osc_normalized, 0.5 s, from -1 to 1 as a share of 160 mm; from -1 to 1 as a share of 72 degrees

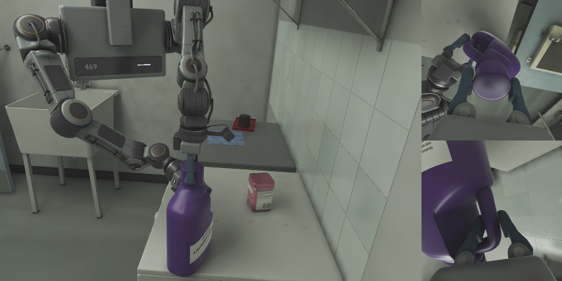R 412 136 171, 84 43 -34, -45 89 0, 19. L 453 84 273, -1 0 -100, 84 -54 -1, 61. Base. Camera 1054 -183 639, -81 43 -39, 45 89 4

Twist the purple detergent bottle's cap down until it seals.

[-0.008, -0.010, 0.002, -0.001, 0.002, -0.004, 1.00, 0.006, 0.006, -0.005, -0.002, 0.005, -0.020, -0.44, 0.000, 0.000, 0.000]
